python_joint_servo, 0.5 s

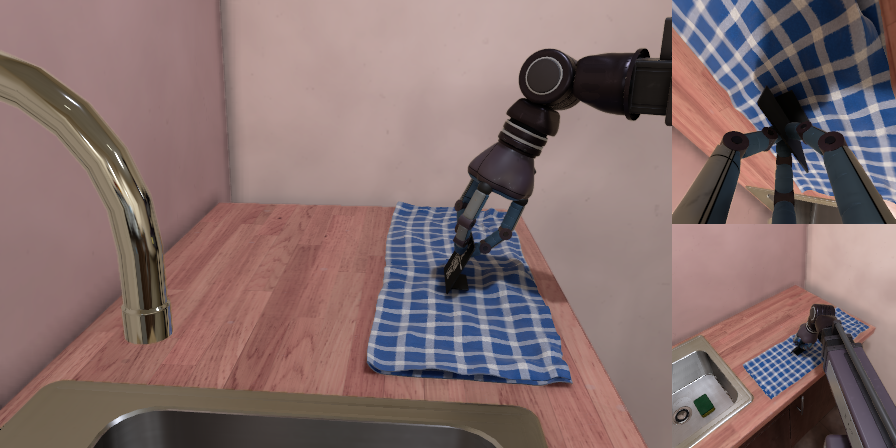R joints 81 25 25 13 -70 -154, 194 -558 68, 27 -30 -91, 35 91 -20, 0, tips 0 -7 146, 8 5 147, -6 4 146. Torso joints 723. Camera 896 -37 369, -63 -71 -30, -75 66 -1
arm.servo_j([1.412, 0.025, 0.025, 0.235, -1.223, -2.694])
arm.gripper.move(0.000)
arm.move_thumb(0.000, -0.007, 0.146)
arm.move_index(0.008, 0.005, 0.147)
arm.move_middle(-0.006, 0.004, 0.146)
torso.move(0.723)

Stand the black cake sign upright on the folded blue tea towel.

arm.move_thumb(0.000, 0.003, 0.140)
arm.move_index(-0.008, -0.004, 0.137)
arm.move_middle(0.006, -0.003, 0.137)
torso.move(0.717)
